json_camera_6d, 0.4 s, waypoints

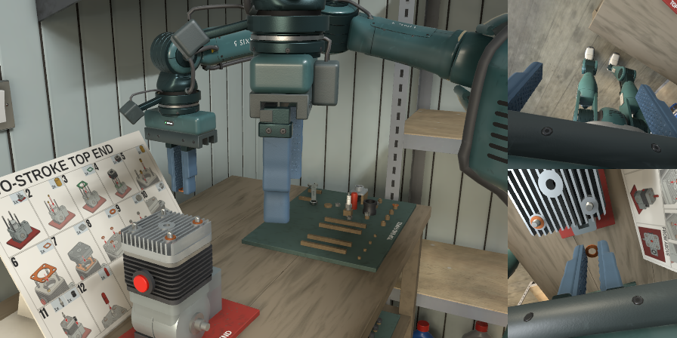R -114 25 858, 1 95 31, -83 -16 53, 14. L 29 15 491, 0 96 29, 17 -29 94, 110. Base. Camera 516, 0 -96 -29
{"right": {"position": [-0.114, 0.025, 0.858], "rotation": [-0.554, 0.261, -0.791, -0.833, -0.158, 0.531], "gripper": 0.014}, "left": {"position": [0.029, 0.015, 0.491], "rotation": [-0.986, -0.047, 0.158, 0.165, -0.288, 0.943], "gripper": 0.110}, "base": [0.000, 0.000, 0.000]}

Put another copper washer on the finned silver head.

{"right": {"position": [-0.142, 0.045, 0.832], "rotation": [-0.501, 0.265, -0.824, -0.865, -0.146, 0.479], "gripper": 0.011}, "left": {"position": [0.029, 0.015, 0.491], "rotation": [-0.986, -0.046, 0.158, 0.165, -0.289, 0.943], "gripper": 0.110}, "base": [0.000, 0.000, 0.000]}
